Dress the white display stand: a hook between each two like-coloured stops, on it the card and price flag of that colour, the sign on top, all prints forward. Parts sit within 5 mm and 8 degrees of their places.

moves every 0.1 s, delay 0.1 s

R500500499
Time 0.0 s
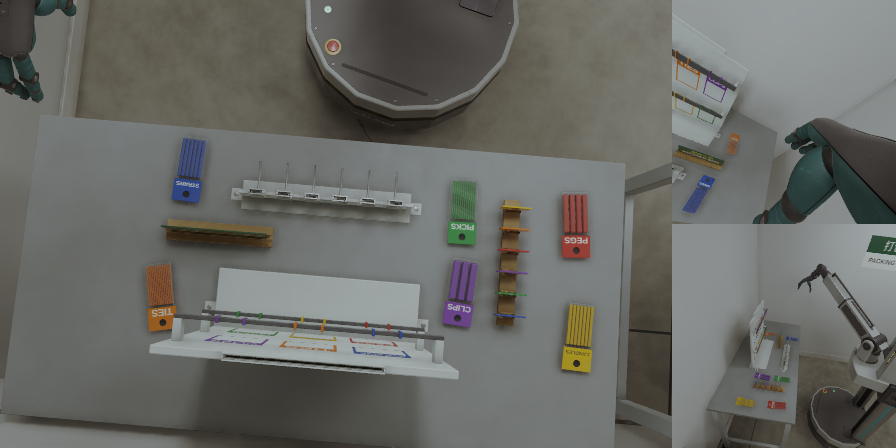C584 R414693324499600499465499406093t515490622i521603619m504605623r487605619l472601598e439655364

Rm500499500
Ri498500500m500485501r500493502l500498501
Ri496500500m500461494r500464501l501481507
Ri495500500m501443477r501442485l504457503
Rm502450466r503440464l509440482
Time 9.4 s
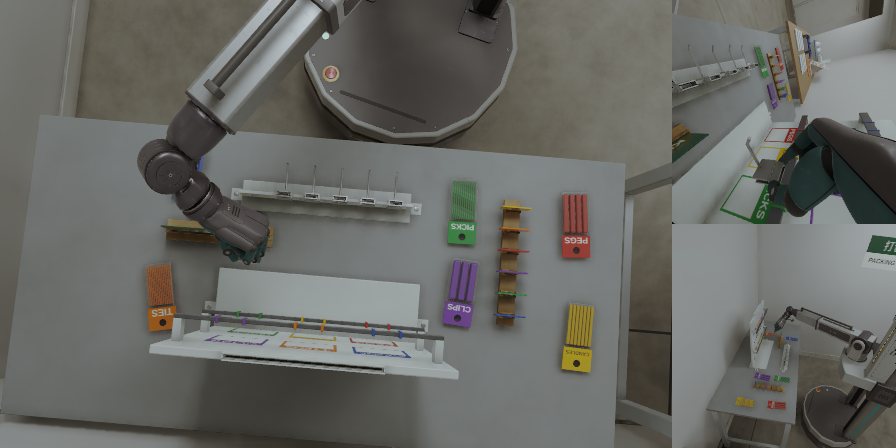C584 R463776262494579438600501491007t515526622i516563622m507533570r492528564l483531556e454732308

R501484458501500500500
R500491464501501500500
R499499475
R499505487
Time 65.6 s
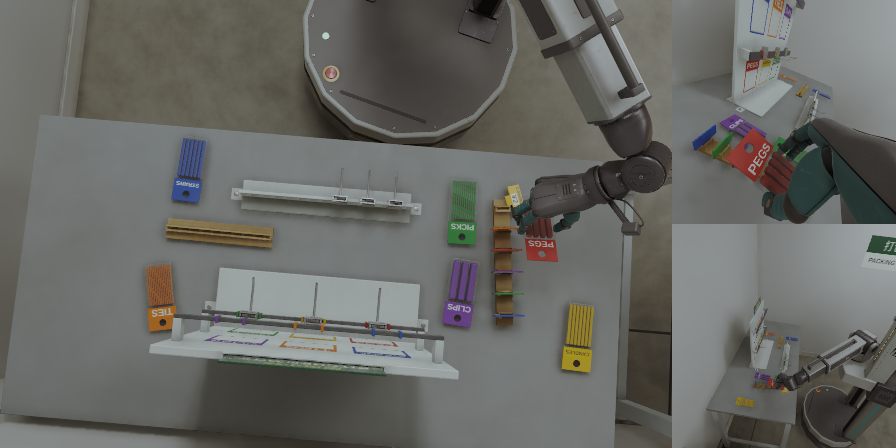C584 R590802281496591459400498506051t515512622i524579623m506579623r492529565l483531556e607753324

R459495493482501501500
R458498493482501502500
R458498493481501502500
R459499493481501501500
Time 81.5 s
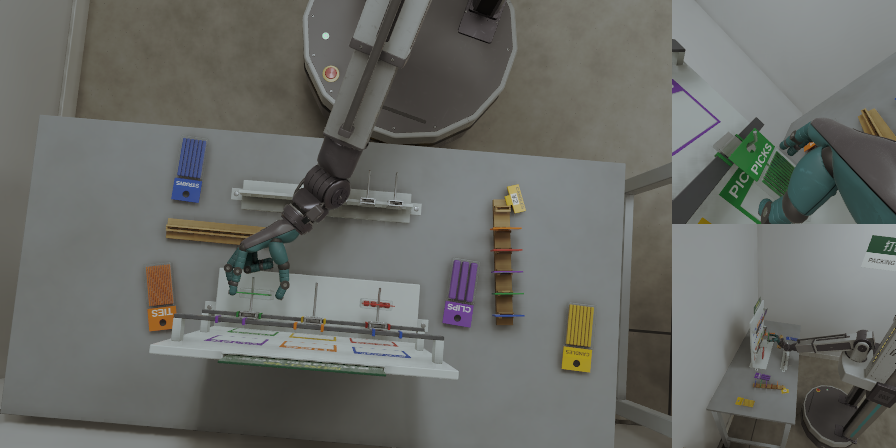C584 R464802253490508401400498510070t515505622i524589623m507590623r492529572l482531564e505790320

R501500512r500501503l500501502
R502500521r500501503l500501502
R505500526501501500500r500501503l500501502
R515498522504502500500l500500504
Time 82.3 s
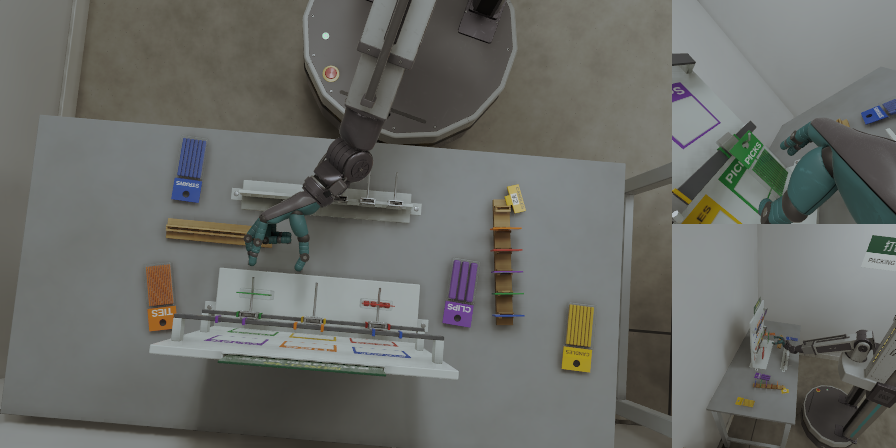C584 R477802266485520403401496514070t515505622i523590623m507590623r492531578l482532570e521783331

R546502495513506501500
R549503494514506501500
R550503493514506501500
R551503492515507501500
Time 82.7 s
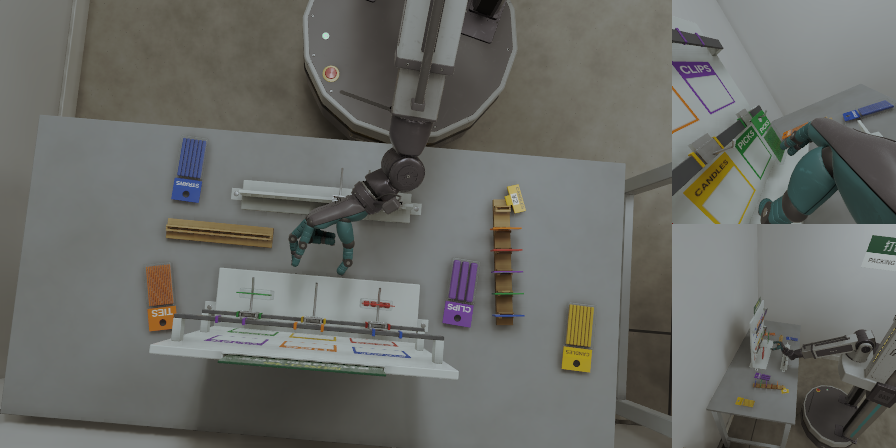C584 R498803264476539411403491522070t515505622i523590623m507590623r492531578l482532570e542778325

R551503492516507500500
R551503493517506499500
R550503494517505499500
R550504496517505499500
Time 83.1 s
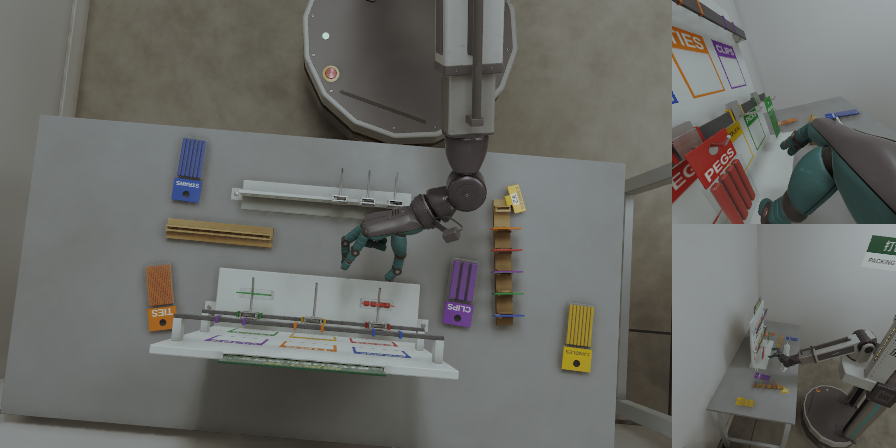C584 R520805262468559426406485529070t515505622i523590623m507590623r492531578l482532570e563773315

R549505498517504499500
R543506502516502498500
R536506505514500497500
R524505505510499497500
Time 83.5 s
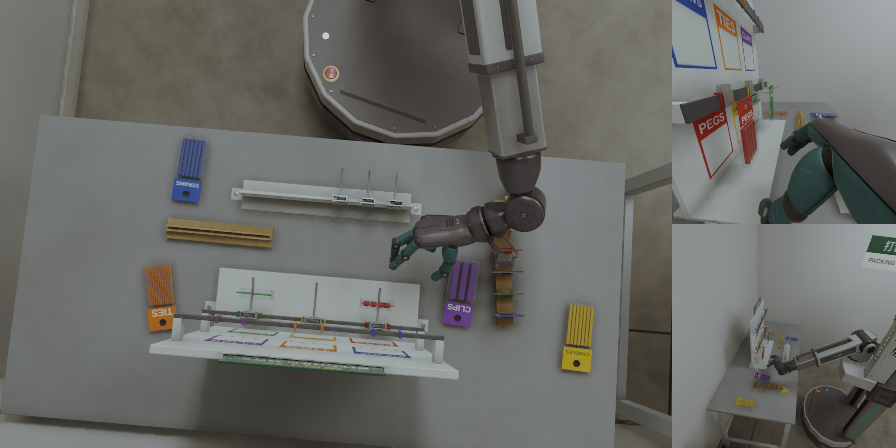C584 R541808263466576445407480529070t515505622i523590623m507590623r492531578l482532570e580770309

R513503503506499497500
R505501501
R500500500
hold
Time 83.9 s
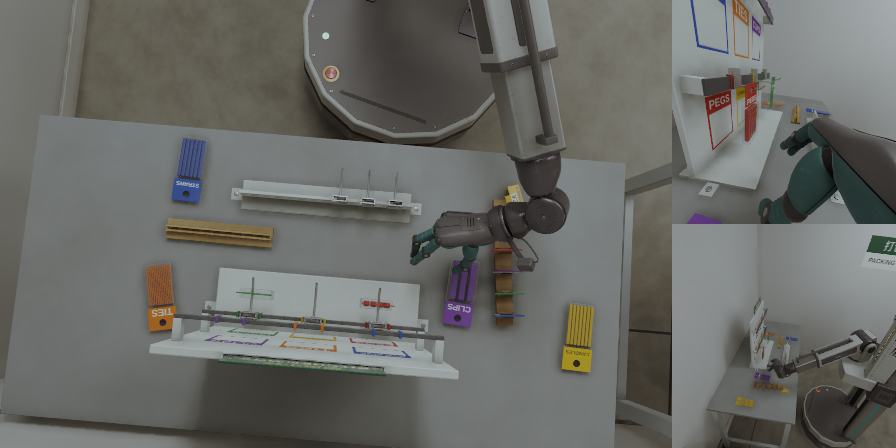C584 R547810265469581450406481527070t515505622i523590623m507590623r492531578l482532570e583769308

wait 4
R498500499
hold
hold
hold
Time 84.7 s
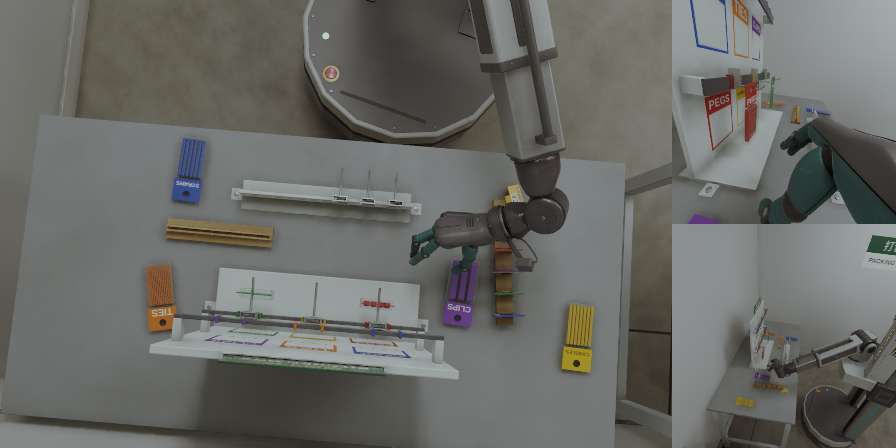C584 R547810265469581450406481527070t515505622i523590623m507590623r492531578l482532570e582769308

R499497500
R499491500e500491500
R499484500e501484500
R499481500e500481500
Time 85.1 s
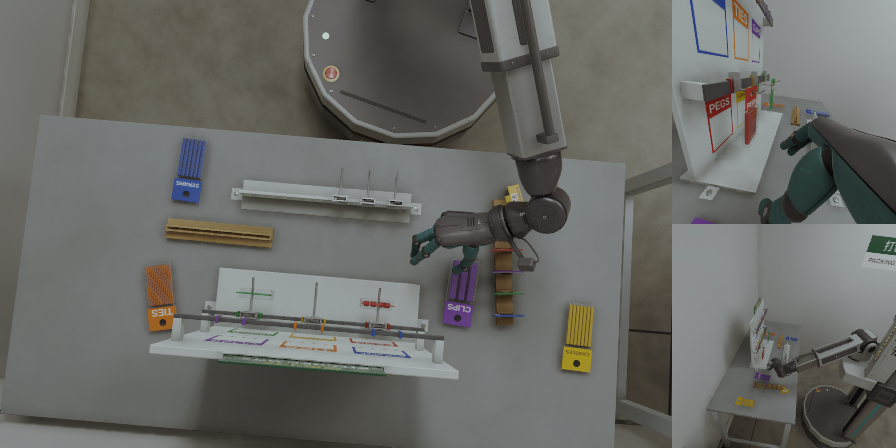C584 R547806265469581450406481527070t515505622i523590623m507590623r492531578l482532570e582764308

R499484500e500483500
R499490499
R499497499
hold
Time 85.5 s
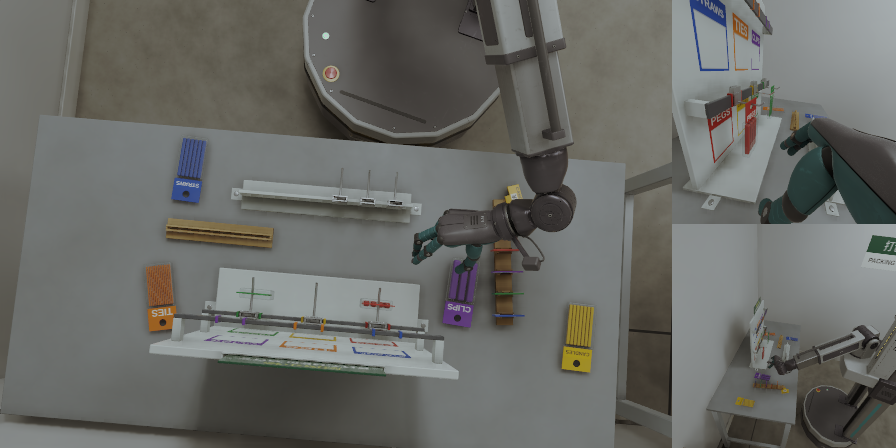C584 R547801265469581450406481527070t515505622i523590623m507590623r492531578l482532570e582760308

hold
hold
B500501500
B503508500
B507520500
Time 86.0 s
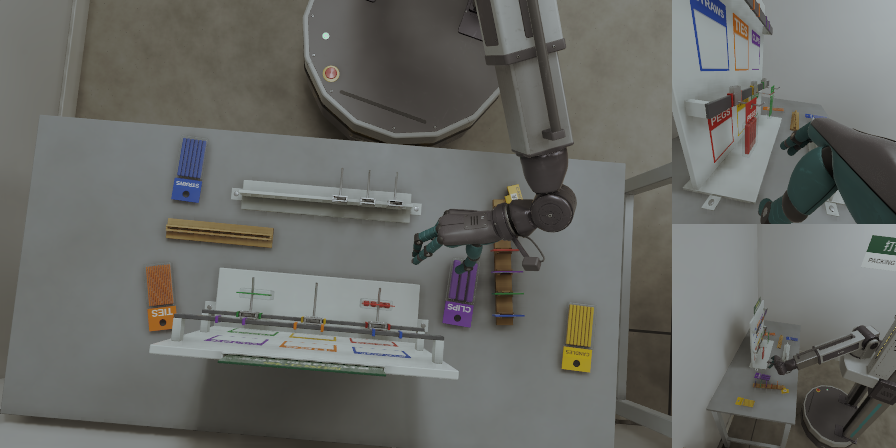C584 R547801265469581450406481527070t515505622i523590623m507590623r492531578l482532570e582760308

B511533500
B514543500
B517551500
B518555500
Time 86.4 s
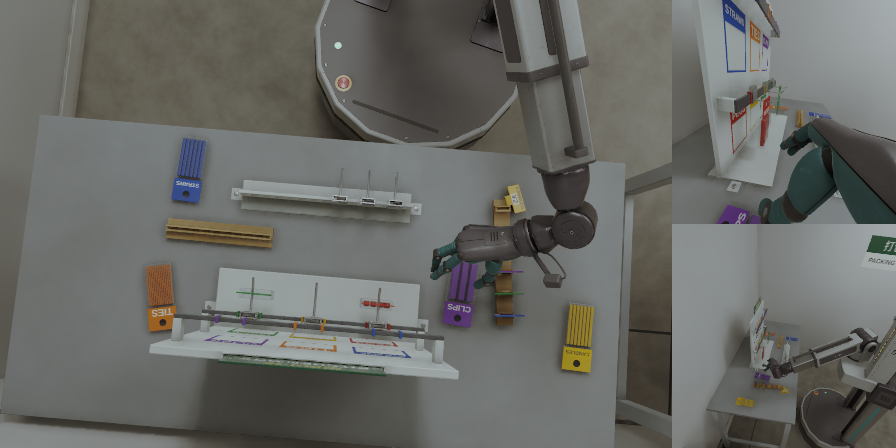C584 R560801254469581450406481527070t515505622i523590623m507590623r492531578l482532570e598760295

B518556500
B518554499
B516549499
B513540500
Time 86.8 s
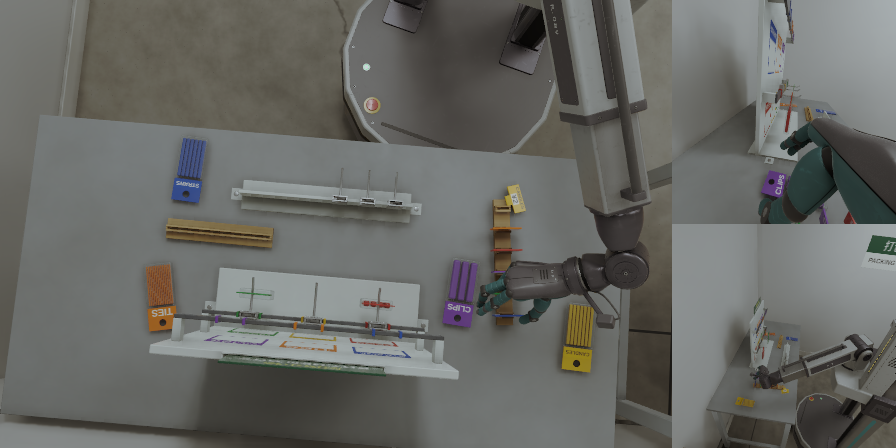C584 R580801238469581450406481527070t515505622i523590623m507590623r492531578l482532570e617760280

B510529500
B506517500
hold
hold
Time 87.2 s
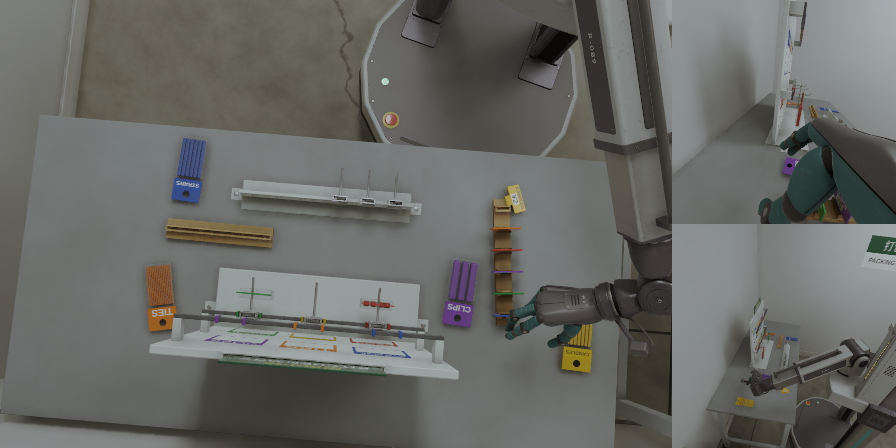C584 R589801231469581450406481527070t515505622i523590623m507590623r492531578l482532570e624760275

hold
hold
hold
hold
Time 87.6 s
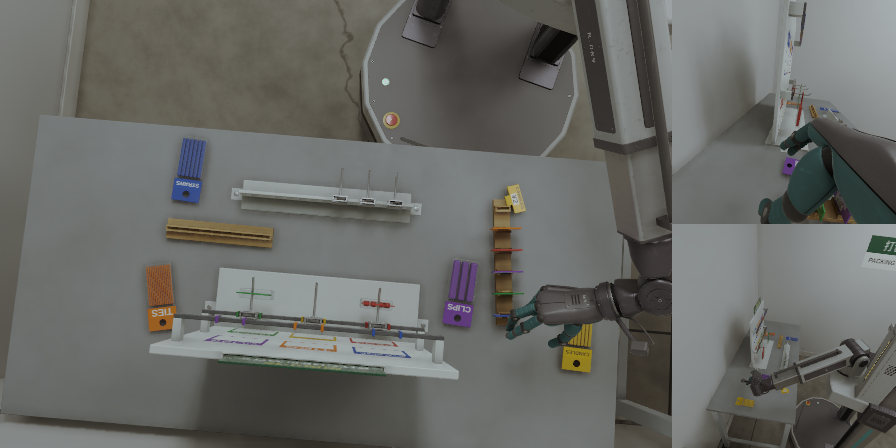C584 R589801231469581450406481527070t515505622i523590623m507590623r492531578l482532570e624760275

hold
R501502499502500499500
R505504498505500498500
R512506497508500496500
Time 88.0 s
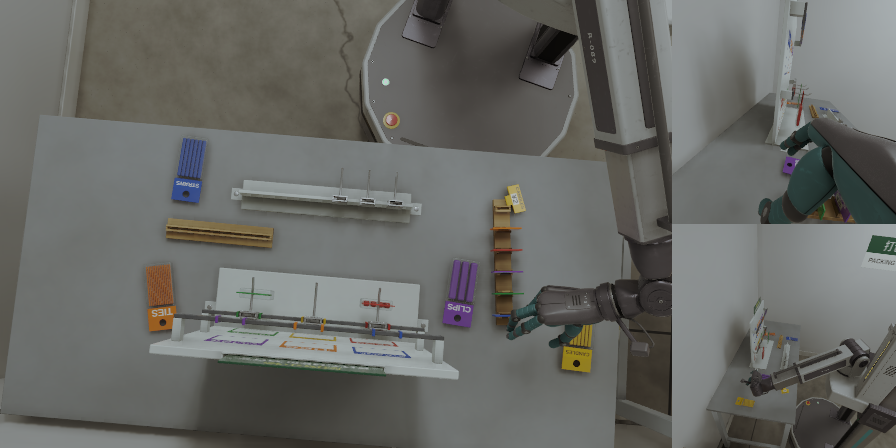C584 R590802231470582452406481527070t515505622i523590623m507590623r492531578l482532570e625760273

R517508497512499494500
R521508497515499493500
R524508496516499492500
R525508495516498491500
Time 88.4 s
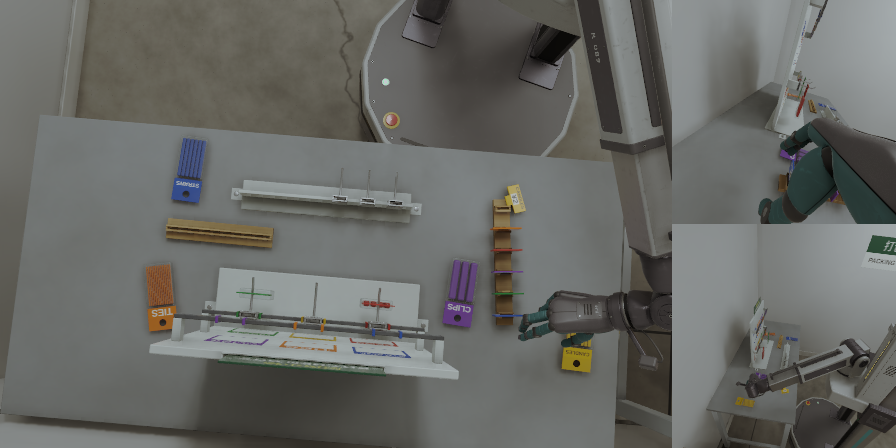C584 R598805231478592468404485523070t515505622i523590623m507590623r492531578l482532570e630757265

R525508496516497491500
R525509496516498491500
R524510496516498491500
R522512496515498491500
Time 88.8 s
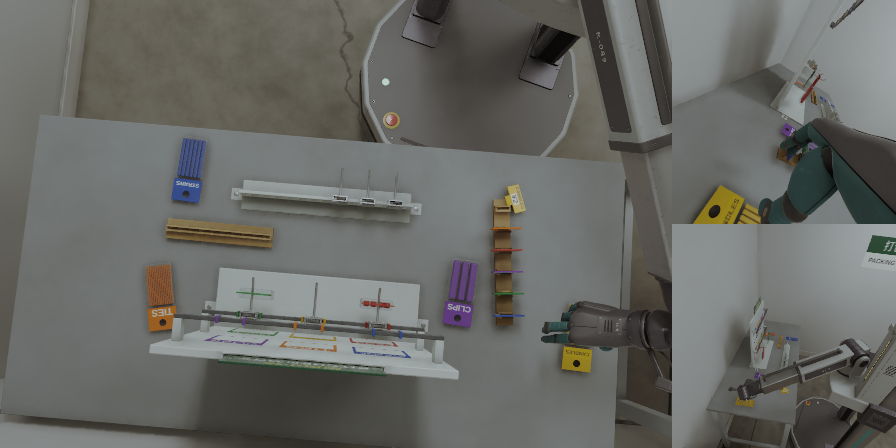C584 R611810230491599492402493517070t515505622i523590623m507590623r492531578l482532570e636756255

R519513497513498493500
R512514498508499495500
R505513499504500497500
R501508499
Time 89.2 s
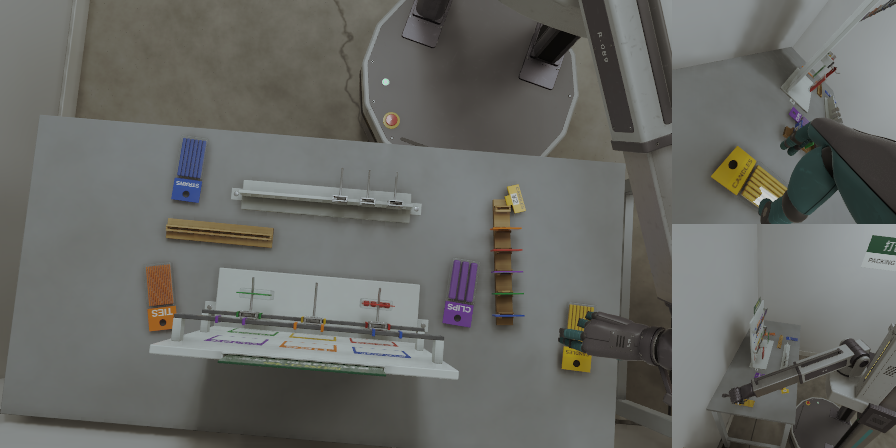C584 R618816229501600507401500514070t515505622i523590623m507590623r492531578l482532570e638760248

hold
hold
hold
R499504501
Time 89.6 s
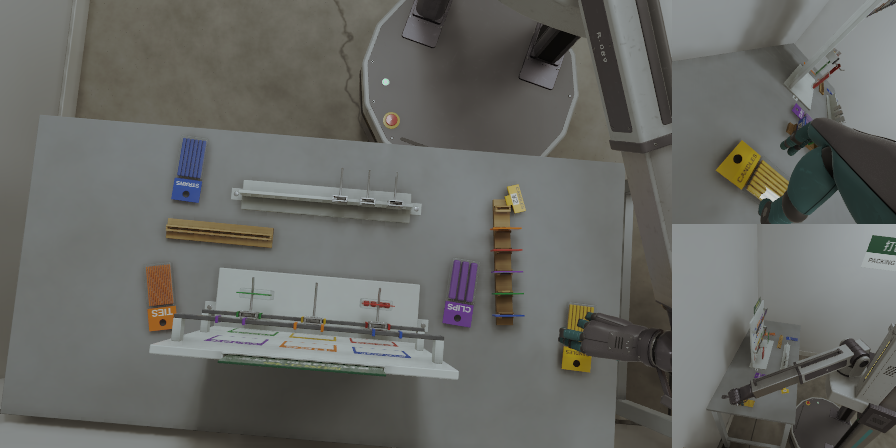C584 R619817229501600508401500514070t515505622i523590623m507590623r492531578l482532570e638760248

R499510501500499500500
R500513500
R500513500
R499512500
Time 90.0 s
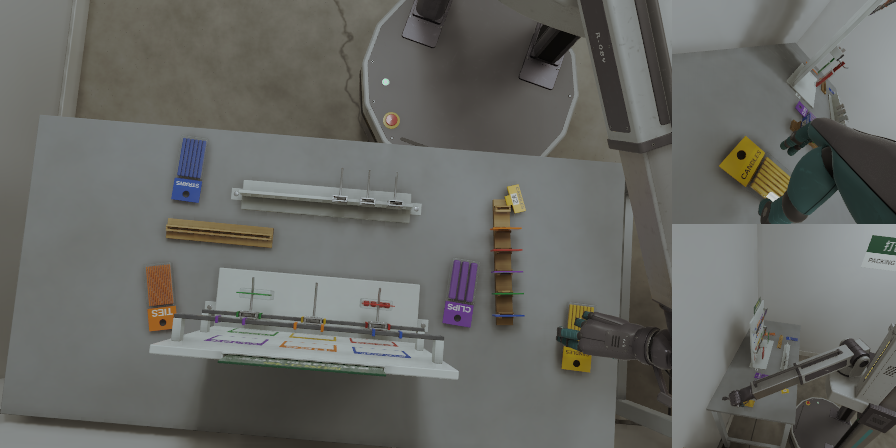C584 R619822229501600508401500513070t515505622i523590623m507590623r492531578l482532570e639765248

R499512500t500502500m500498500
R499510500t500505500i500496500m500495500
R499508500
R499505500i500495500m500495500
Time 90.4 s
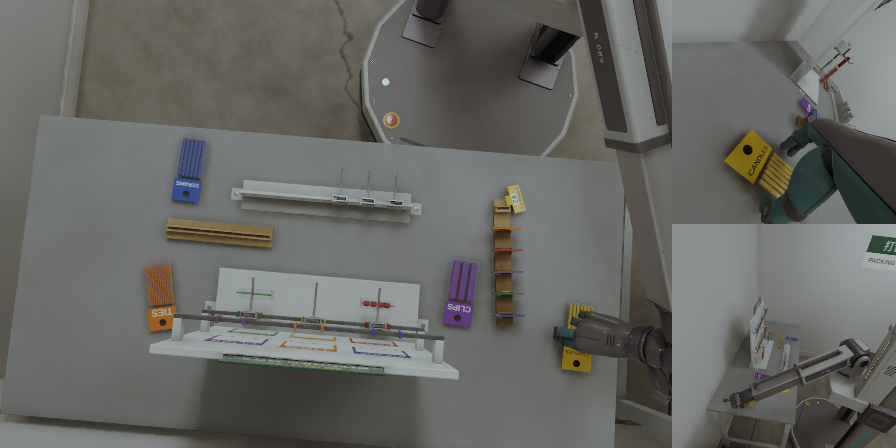C584 R619826230501600508401500513064t516508622i523587623m507587623r492531578l482532570e639768248

Rt499502500i500495500m500495500
Rt499502500i500494500m500495500
Rt500503500i500495500m500495500
Rt500503500i500495500m500494500
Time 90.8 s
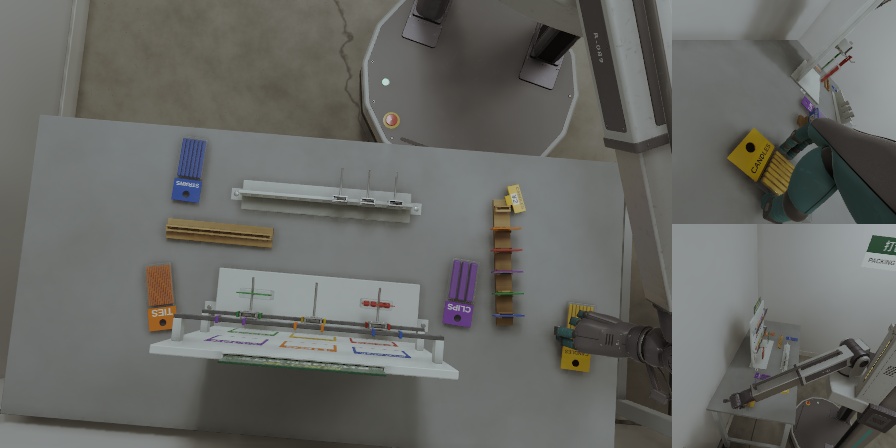C584 R619827230501600508401500513055t515511623i523580623m507580623r492531578l482532570e639769248

Rt500499500i500495500m500498500
Rt500504499i500498500m500498499
Rt501511499i500498500m500497499r500499496l501500498
Rt501515498i500496500m500495499l501499496
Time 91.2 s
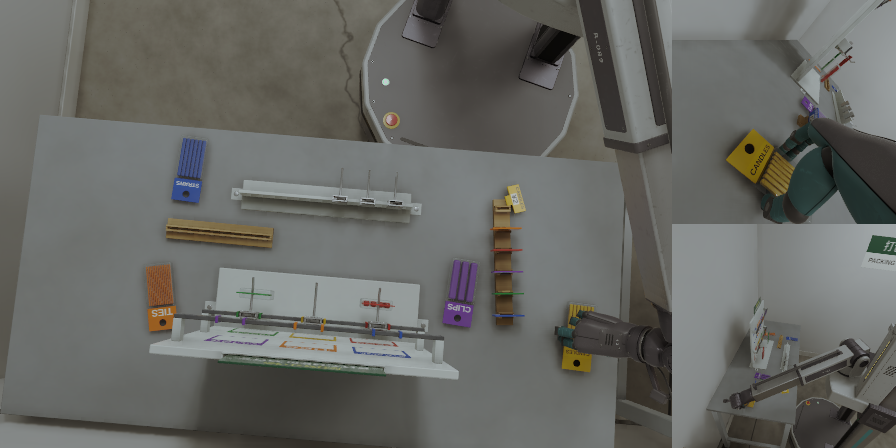C584 R619827230501600508401500513053t515511622i524579623m507579623r492531578l482532570e639769248

Rt501513498i500494500m499494499r500499496l502499496
Rt500513498i499492499m499492498r500499496l502499496
Ri499491499m500491498r500499496l501500496
Rr500499496l501499496
R500499500i500492500r500499496l501499496
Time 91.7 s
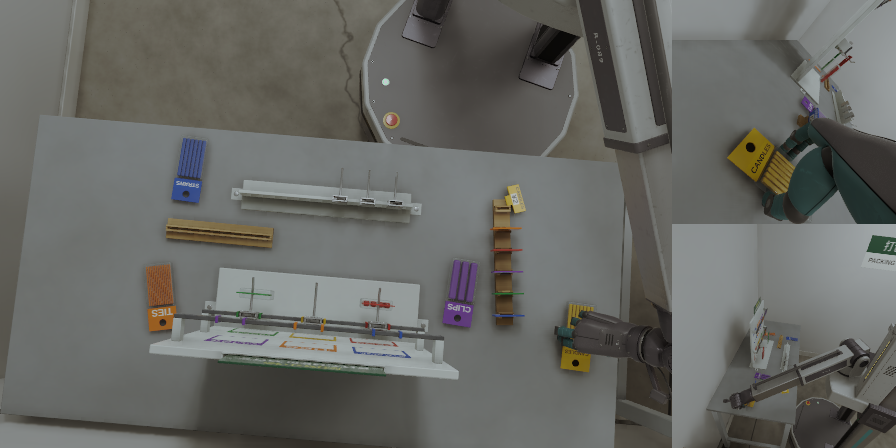C584 R619827230501600508401500513051t515513622i523579623m507579623r492530572l483531563e639769248

Rr500499496l501500496
Rr500499496
Rr500499496
Rt501513498r500500496l500501498
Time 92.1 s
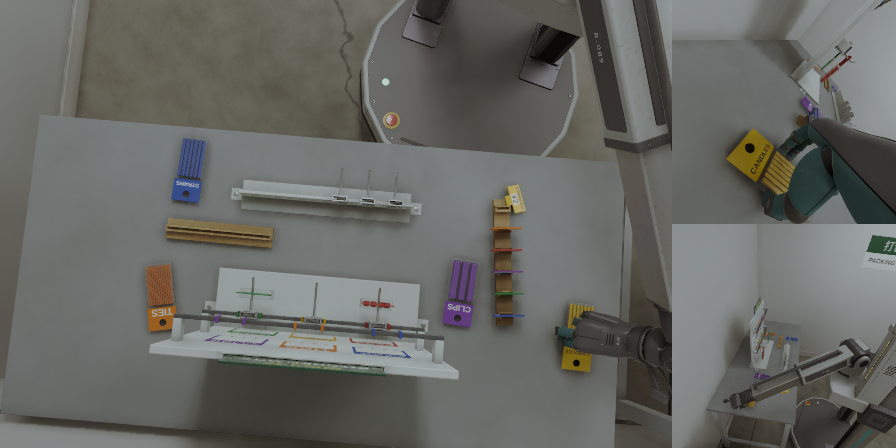C584 R619827230501600508401500513051t515512622i524579623m507579623r492528568l484531558e639769248

R499497499
R499492499
R497485501499500500500r500500497
R493478504497500501500
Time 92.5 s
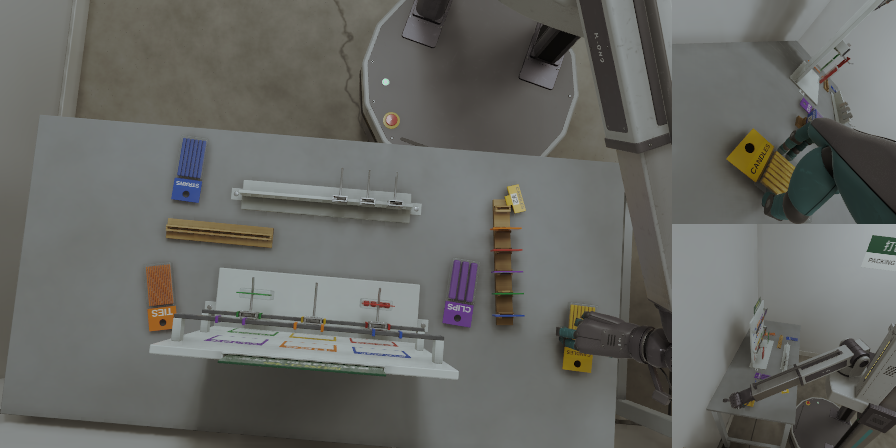C584 R619824230501600507401500513051t515512622i524579623m507579623r492529565l483531556e639766249

R485474509493501503500
R476473515488501505500
R469474518485501507500
R466478519484502507500
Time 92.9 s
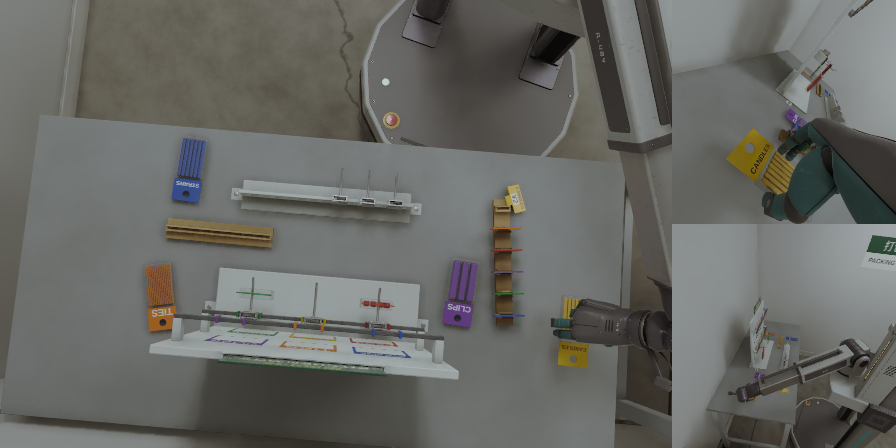C584 R611813234495600494401496514051t515512622i524579623m507579623r492528564l483531556e635759257

R466483518483502507500
R466486517483501508500
R465488517484501508500
R464490516484501507500
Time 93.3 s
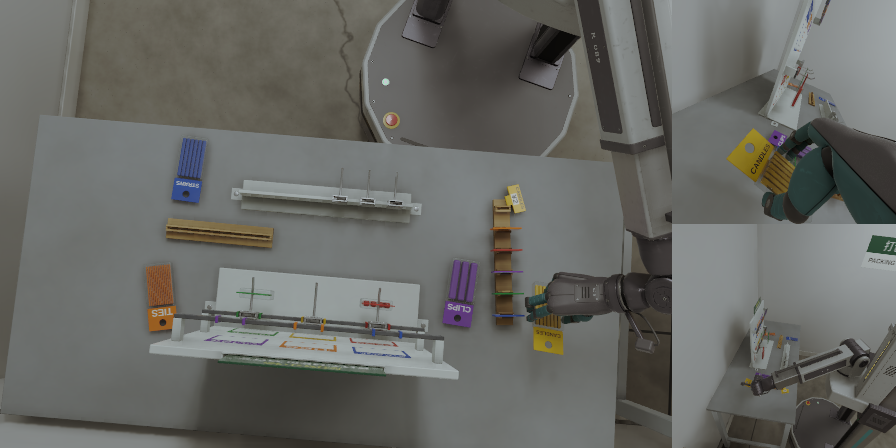C584 R594805242483593467402488519051t515512622i524579623m507579623r492528564l483531556e623756280

R463492515483501507500
R463494515483502508500
R462495514483502508500
R460497514483502507500
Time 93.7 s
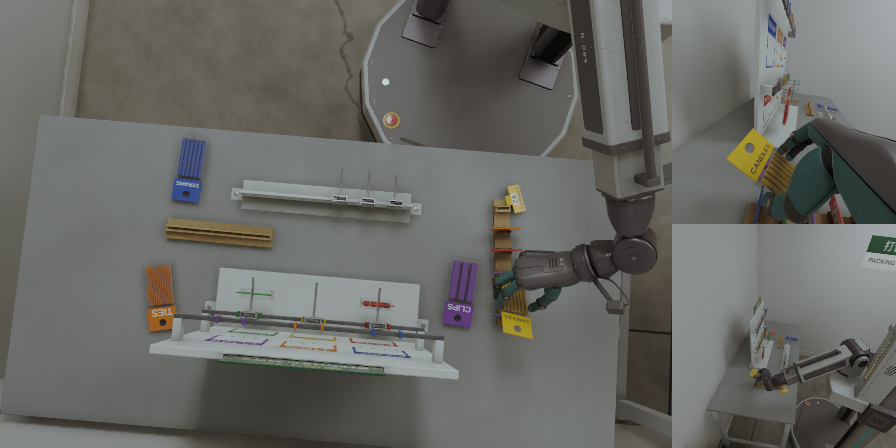C584 R577802248472578445404483524051t515512622i524579623m507579623r492528564l483531556e613759294

R459499514484502507500
R458500513484503507500
R457502513483503507500
R456503514483502507500
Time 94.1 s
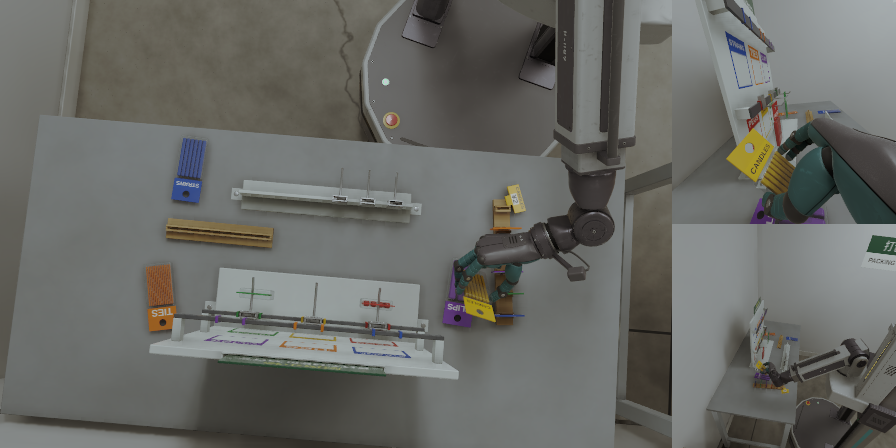C584 R559800254463559428407481532051t515512622i524579623m507579623r492528564l483531556e601767305

R455503514483501506500
R454503514482500506500
R452502514482499505500
R449500514483498503500
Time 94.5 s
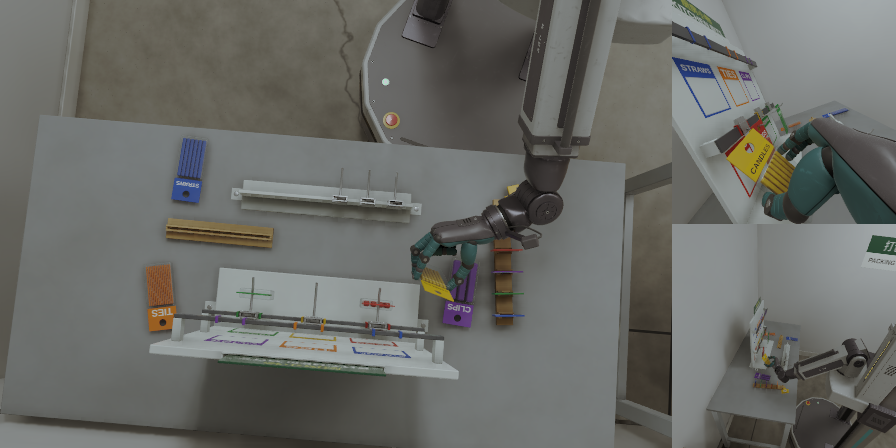C584 R539800259460534415408482536051t515512622i524579623m507579623r492528564l483531556e586776313

R446498513484497501500
R446496511485495501500
R448495509487493500500
R451496507489492498500
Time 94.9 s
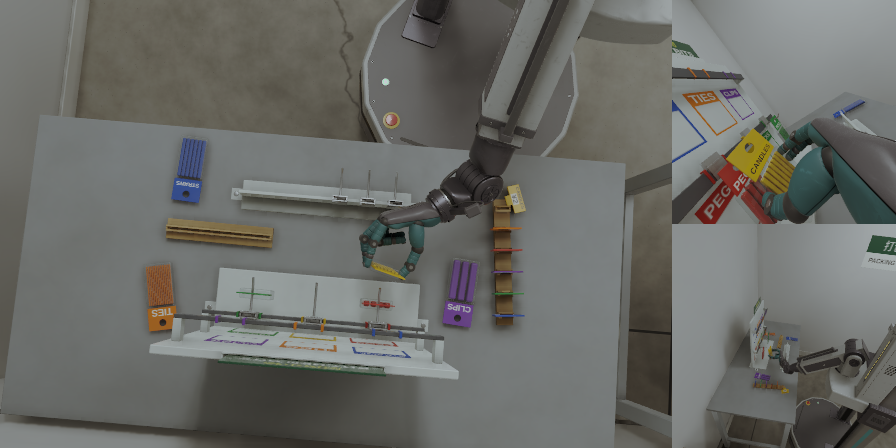C584 R517797264468514406406488531051t515512622i524579623m507579623r492528564l483531556e565781321

R454499505492491497500
R458502502494490497500
R463505499497490496500
R466509497499491495500
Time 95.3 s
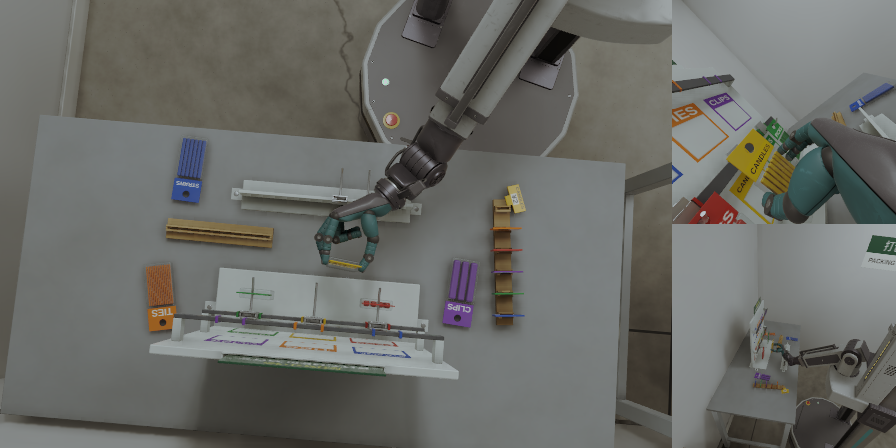C584 R500797265484506402401495516051t515512622i524579623m507579623r492528564l483531556e546784326

R473509494501494495500
R482506490501497497500
R491503491501499499500
hold
